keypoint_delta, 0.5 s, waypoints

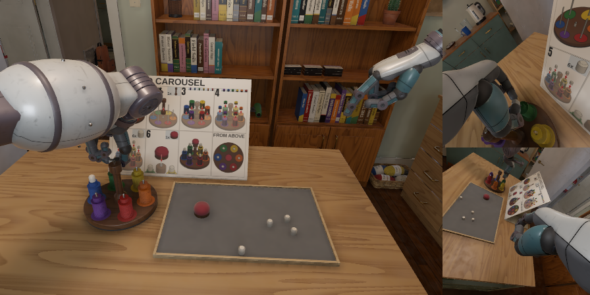R 400 279 664, 0 100 0, -95 0 30, 0, tips 44 96 117, 40 136 150, 8 50 80. L -279 438 644, 0 100 1, 97 0 -24, 2, tips 24 -41 132, 27 -71 135, 9 -56 78. Camera 530, 1 50 86, 100 -3 0

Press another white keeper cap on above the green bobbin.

R500500500t500500500i500500500m500499500 L500509500495500501504500498t501494498i501506497m500500500
